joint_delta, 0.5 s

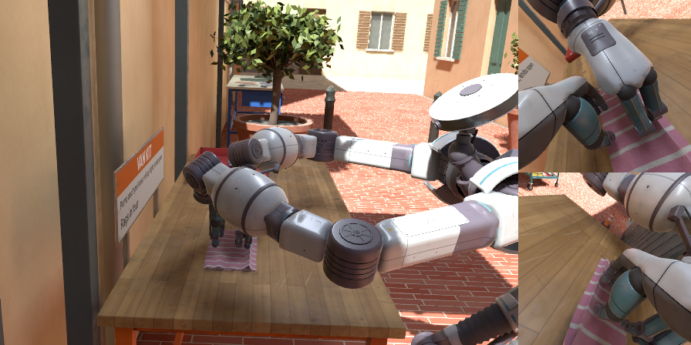R joints 127 34 -85 91 110 -62 -38, 777 21 891, 6 1 -100, -1 100 1, 52, tips 21 22 153, 30 94 154, 6 94 154. L joints 118 27 -69 72 105 -79 -47, 859 22 892, -3 -1 -100, 0 100 -1, 52, tips 21 -22 153, 30 -94 155, 6 -94 155. Torso joints 267. Base. Camera 749 1429 1459, 0 -97 -26, -100 -1 4

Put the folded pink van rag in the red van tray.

R496501499500498502498499t500500500i500499500m500499500 L496499500500497503499499t500500500i500501500m500500500 B500500500
